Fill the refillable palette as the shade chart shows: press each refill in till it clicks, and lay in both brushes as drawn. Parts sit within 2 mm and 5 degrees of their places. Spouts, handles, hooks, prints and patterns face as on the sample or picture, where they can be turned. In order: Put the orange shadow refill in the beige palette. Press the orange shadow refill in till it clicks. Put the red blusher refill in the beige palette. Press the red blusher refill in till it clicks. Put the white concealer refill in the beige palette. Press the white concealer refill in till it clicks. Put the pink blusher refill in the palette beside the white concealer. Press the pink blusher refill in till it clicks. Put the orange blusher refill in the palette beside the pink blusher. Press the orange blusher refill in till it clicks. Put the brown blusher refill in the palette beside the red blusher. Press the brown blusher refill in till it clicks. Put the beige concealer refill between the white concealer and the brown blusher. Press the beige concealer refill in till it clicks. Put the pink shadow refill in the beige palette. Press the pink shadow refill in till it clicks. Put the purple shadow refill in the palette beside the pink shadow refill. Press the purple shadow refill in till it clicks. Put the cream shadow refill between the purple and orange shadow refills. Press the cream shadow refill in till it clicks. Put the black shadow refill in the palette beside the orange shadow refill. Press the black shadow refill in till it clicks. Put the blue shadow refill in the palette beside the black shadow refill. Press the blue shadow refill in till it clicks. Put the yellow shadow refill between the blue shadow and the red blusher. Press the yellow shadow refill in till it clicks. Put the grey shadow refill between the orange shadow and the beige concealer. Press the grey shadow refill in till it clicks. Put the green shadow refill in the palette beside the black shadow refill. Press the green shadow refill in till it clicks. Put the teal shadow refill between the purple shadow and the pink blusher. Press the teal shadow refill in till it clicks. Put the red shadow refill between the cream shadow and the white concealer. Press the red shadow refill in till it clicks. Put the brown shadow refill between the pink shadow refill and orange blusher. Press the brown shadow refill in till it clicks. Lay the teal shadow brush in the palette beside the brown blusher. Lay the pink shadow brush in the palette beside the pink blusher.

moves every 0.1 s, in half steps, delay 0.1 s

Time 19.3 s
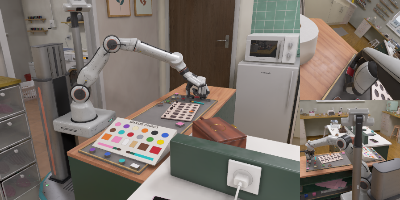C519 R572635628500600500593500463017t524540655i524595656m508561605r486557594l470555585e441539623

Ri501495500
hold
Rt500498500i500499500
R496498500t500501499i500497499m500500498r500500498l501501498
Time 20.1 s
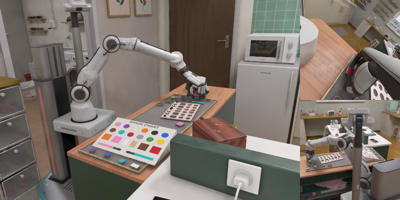C519 R571633627499600500593501463014t525542654i525591656m509561601r486557590l470556581e440538622

R468476452r499500496l501501497
R455484430t501507498i501493498m500500496r500501496l500500497
R448490418m500500496r500501496l500500497
R444496412m500500496r500501496l500501497
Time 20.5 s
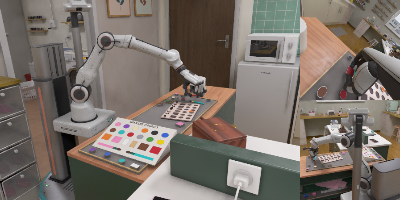C519 R564629616500600500593500463013t524542654i524591656m509561595r486558585l470557577e434533619

R444496412i501493497m500501496r500501496l500501497
R444498412
R445498414m500502498r499502498l500501498
R443498414500502500500
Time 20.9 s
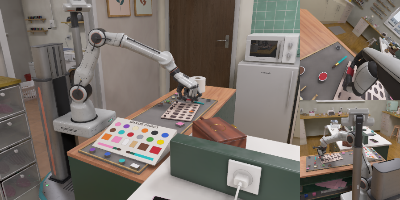C519 R552629597500600500593500463013t524542654i524591656m509562590r486559581l469558573e424528613

R443498414
R444498412499502502500m500501499r500502499
R444498412
R443498414
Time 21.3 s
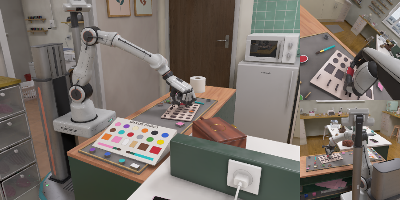C519 R540629578500600501592500462014t524542654i525591656m509564589r486561580l469559572e415525609

R445498414
R448500418
R452500424
R463502443499502502500
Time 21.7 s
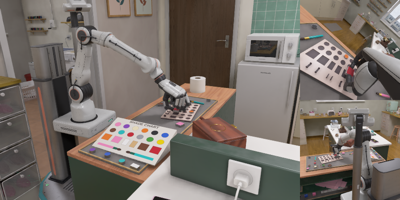C519 R529629559500600501592500462014t524542654i525591656m509564589r486561579l469559572e410524606

R477500465
R488500483
hold
hold
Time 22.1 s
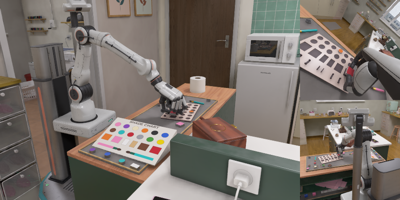C519 R525629552500600501592501461014t524542654i525591656m509564589r486561579l469559572e408523605

R499498502
hold
hold
hold
R499500502
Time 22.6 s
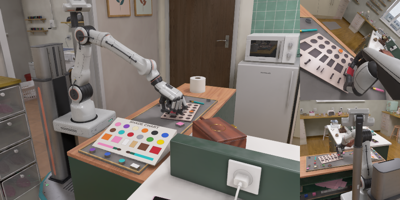C519 R525629553499600500592501461014t524542654i525591656m509564589r486561579l469559572e408523605

hold
hold
hold
R498502499
R498506499
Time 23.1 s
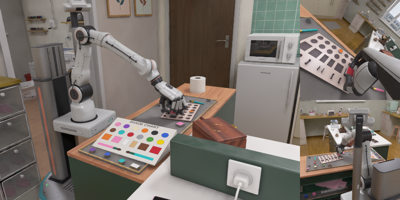C519 R525630553499600500592501461014t524542654i525591656m509564589r486561579l469559572e409524605

R496510498
R496510498t500505498i501495498
R498508499t500502499i500498499
R498506499t500499500i500501500
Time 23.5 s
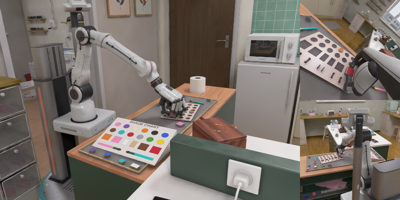C519 R525632552499600500592501461015t524542654i525591656m509564589r486561579l469559572e409524604

Rt500499500i500501500
Rt500498500i500502500
Rt500498500i500503500
R499498502t500497500
